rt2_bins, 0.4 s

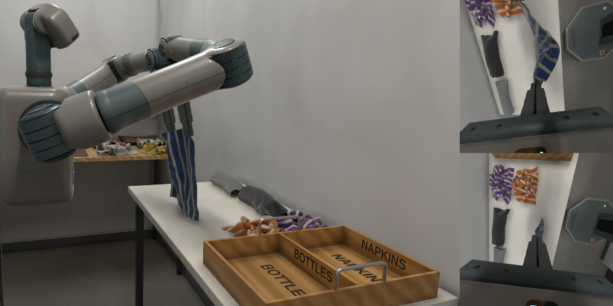R 476 29 288, 21 0 -98, -98 0 -21, 2. L 478 220 266, 20 0 -98, -98 0 -20, 2. Base. Camera 47 -1274 445, 40 90 -16, 92 -40 4

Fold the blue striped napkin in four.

0 128 130 128 127 129 128 255 128 130 128 128 128 128 255 128 128 128
